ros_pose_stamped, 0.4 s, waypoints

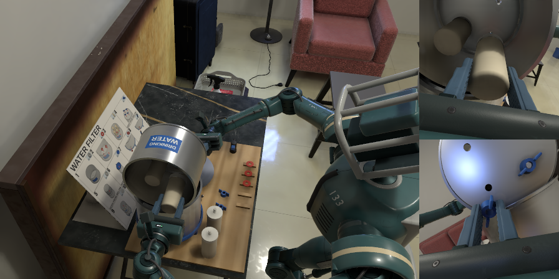R 519 -138 982, 15 94 31, 95 -6 -29, 20. L 533 81 1011, 0 -100 -9, -100 -1 2, 46. Base. Camera 333 682 1836, 12 -72 -69, -98 -20 3
right_pose: {position: {x: 0.5189, y: -0.1382, z: 0.9817}, orientation: {x: -0.502, y: -0.307, z: -0.527, w: 0.613}}
right_gripper: {position: 0.0202}
left_pose: {position: {x: 0.5331, y: 0.0809, z: 1.0114}, orientation: {x: 0.528, y: -0.516, z: 0.473, w: 0.481}}
left_gripper: {position: 0.0463}
base: {forward: 0.0000, left: 0.0000, turn_left: 0.000}

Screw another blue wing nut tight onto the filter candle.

right_pose: {position: {x: 0.5188, y: -0.1388, z: 0.9815}, orientation: {x: -0.501, y: -0.307, z: -0.528, w: 0.613}}
right_gripper: {position: 0.0000}
left_pose: {position: {x: 0.5328, y: 0.0418, z: 1.0118}, orientation: {x: 0.532, y: -0.523, z: 0.469, w: 0.473}}
left_gripper: {position: 0.0364}
base: {forward: 0.0001, left: -0.0001, turn_left: 0.000}
